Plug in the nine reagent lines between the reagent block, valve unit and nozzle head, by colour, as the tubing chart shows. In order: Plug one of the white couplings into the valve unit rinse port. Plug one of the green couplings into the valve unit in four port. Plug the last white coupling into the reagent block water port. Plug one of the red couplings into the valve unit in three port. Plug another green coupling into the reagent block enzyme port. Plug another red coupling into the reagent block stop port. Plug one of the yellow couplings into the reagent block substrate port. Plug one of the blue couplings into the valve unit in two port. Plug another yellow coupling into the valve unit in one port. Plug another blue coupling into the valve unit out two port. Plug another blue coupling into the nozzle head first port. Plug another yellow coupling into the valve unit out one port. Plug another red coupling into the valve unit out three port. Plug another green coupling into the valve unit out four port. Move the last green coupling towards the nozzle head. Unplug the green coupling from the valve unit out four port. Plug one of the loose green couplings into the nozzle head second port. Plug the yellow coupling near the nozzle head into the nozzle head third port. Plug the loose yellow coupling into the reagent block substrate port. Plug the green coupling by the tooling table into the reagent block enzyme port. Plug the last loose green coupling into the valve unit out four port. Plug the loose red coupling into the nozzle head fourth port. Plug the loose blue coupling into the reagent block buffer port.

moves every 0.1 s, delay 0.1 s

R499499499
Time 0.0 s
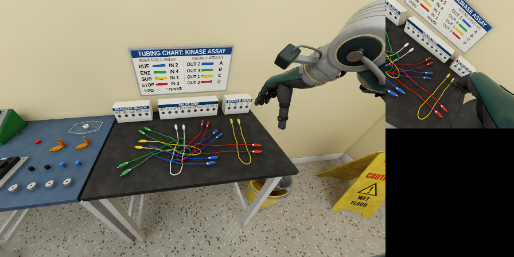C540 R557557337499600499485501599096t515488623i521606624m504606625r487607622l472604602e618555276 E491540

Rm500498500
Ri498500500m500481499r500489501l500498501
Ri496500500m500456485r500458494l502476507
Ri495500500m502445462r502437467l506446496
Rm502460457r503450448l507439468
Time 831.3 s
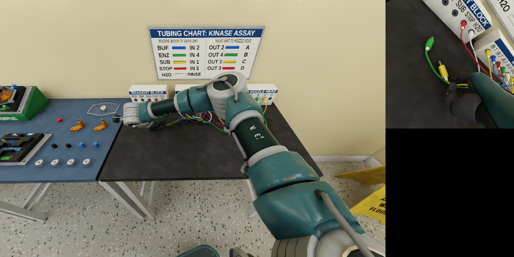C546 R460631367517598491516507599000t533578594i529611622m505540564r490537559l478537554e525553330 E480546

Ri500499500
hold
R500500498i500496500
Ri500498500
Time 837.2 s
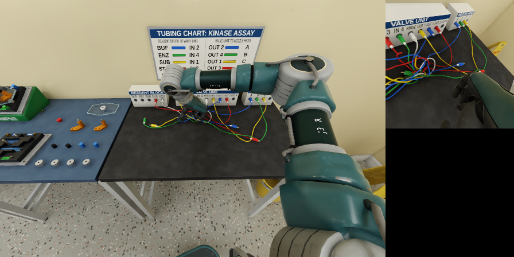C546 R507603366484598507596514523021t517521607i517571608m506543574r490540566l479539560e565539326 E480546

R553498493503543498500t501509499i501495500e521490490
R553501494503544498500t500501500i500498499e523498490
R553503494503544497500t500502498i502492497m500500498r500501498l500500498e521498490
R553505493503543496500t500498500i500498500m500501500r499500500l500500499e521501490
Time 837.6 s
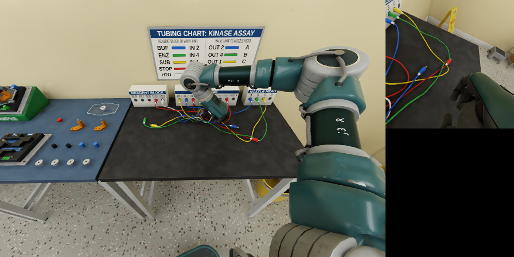C546 R530604364495598520591513461012t517527606i518565607m506543574r490540566l479539560e575536321 E480546

R552507494502543496500t501502500m500500501e523508490
R549509494501540496500t500506499i500495499m500500499r500500499e521511491
R544510495501536496500t500501501i500500501m500500501r500500501l500500501e518511492
R533508496501528497500t500503499i500497499m500500499r500501500l501500500e513509494
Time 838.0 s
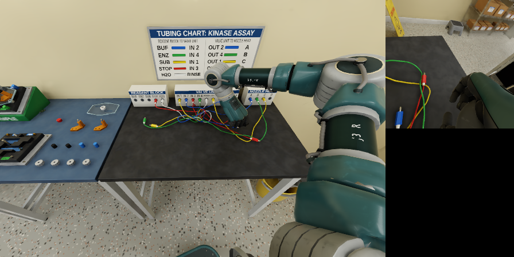C546 R552607362512597520555510417007t517531606i518561606m506543573r490540565l479539559e583539317 E480546

R523506496500519498500t500499501i499503501m500500501r500500501l500500501
R512503497500510498500
hold
Rt500499500
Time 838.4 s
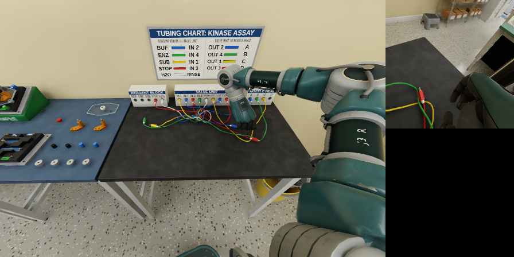C546 R558609361518597517539509408009t517530606i518564607m506543574r490540566l478539560e586541316 E480546

hold
B501499500
B507494501
B519484502
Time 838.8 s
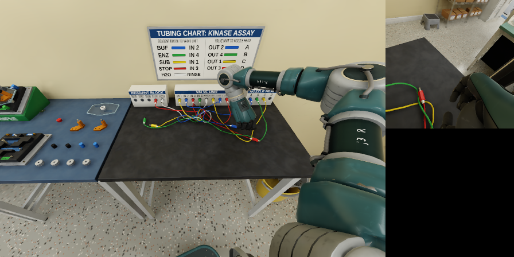C546 R558609362518597517539509408009t517530606i518564607m506543574r490540566l478539560e586541317 E480546

B529474503
B533471504
B528476503
B516486502
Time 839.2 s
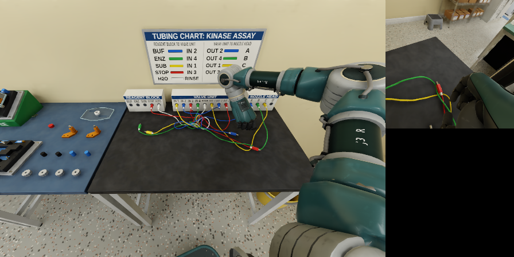C546 R558610361518597517539508408009t517530606i518564607m506543574r490540566l478539560e585541315 E480546

hold
hold
hold
hold
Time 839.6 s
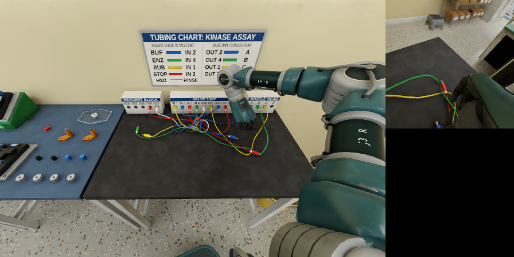C546 R558608361518597518539509409009t517530606i518564607m506543574r490540566l478539560e587540316 E480546

hold
hold
hold
hold
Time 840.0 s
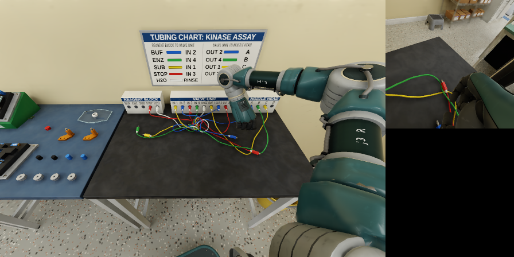C546 R558609361518597517539509408009t517530606i518564607m506543574r490540566l478539560e586541316 E480546

R500503494500508499500
R500509489500518498500
R500516483500528497500
R500520479500534497500
